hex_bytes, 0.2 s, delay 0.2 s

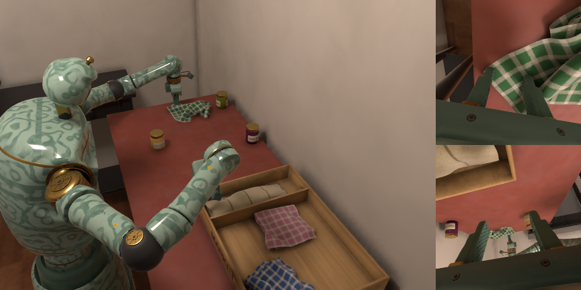R -43 723 829, -24 75 61, -93 0 -36, 60. L -210 892 1531, 1 100 0, 25 -1 -97, 42. Base. Camera 906, 0 60 80, 100 1 0

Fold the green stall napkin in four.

80080080080080080075580F7E776780C80363D9DA800800800
